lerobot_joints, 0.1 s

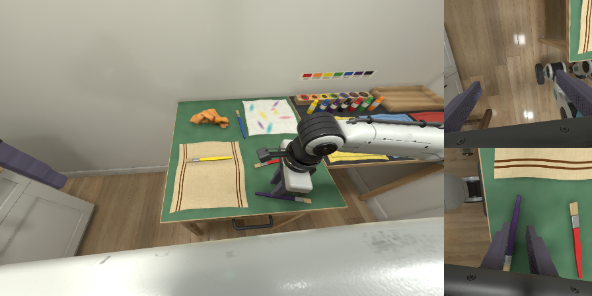R joints 68 56 -82 137 74 -91 3, 299 -194 866, 0 0 -100, 98 -22 0, 28. L joints 18 113 -2 130 118 -89 35, 288 367 1054, 0 0 -100, 0 -100 0, 128. Torso joints 365. Base. Head -6 54. Camera 142 -7 1324, 58 -6 -81, -10 -100 0
{"right_j1.pos": 68.3, "right_j2.pos": 56.1, "right_j3.pos": -82.4, "right_j4.pos": 137.1, "right_j5.pos": 74.0, "right_j6.pos": -91.4, "right_j7.pos": 2.7, "right_grip.pos": 22, "left_j1.pos": 17.8, "left_j2.pos": 112.9, "left_j3.pos": -1.8, "left_j4.pos": 129.6, "left_j5.pos": 117.6, "left_j6.pos": -88.5, "left_j7.pos": 35.3, "left_grip.pos": 100, "t1.pos": 364.9, "forward.pos": 0.0, "left.pos": 0.0, "turn_left.pos": 0.0, "pan.pos": -5.6, "tilt.pos": 54.4}

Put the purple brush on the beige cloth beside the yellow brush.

{"right_j1.pos": 66.5, "right_j2.pos": 59.4, "right_j3.pos": -83.2, "right_j4.pos": 139.5, "right_j5.pos": 72.1, "right_j6.pos": -90.0, "right_j7.pos": 3.0, "right_grip.pos": 22, "left_j1.pos": 17.7, "left_j2.pos": 112.9, "left_j3.pos": -1.8, "left_j4.pos": 129.5, "left_j5.pos": 117.5, "left_j6.pos": -88.5, "left_j7.pos": 35.3, "left_grip.pos": 100, "t1.pos": 364.9, "forward.pos": 0.0, "left.pos": 0.0, "turn_left.pos": 0.0, "pan.pos": -5.8, "tilt.pos": 54.4}
